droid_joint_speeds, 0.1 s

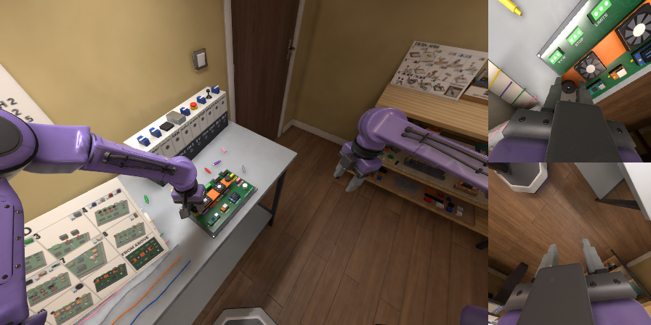R joints 107 71 76 109 -48 -110 -33, 473 -333 1071, 0 0 -100, 97 26 0, 49. L joints 125 18 28 105 -44 -47 59, 476 157 929, 0 1 -100, -9 -100 -1, 31. Torso joints 828. Base. Camera 129 -4 1543, 68 -3 -74, -5 -100 0

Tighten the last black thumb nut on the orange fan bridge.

[0.00, 0.00, 0.00, 0.00, 0.00, 0.00, 0.01, 0.48, 0.17, -0.28, -0.29, 0.03, 0.52, 0.36, 1.47, 0.67, -0.001, 0.000, 0.000, 0.00]
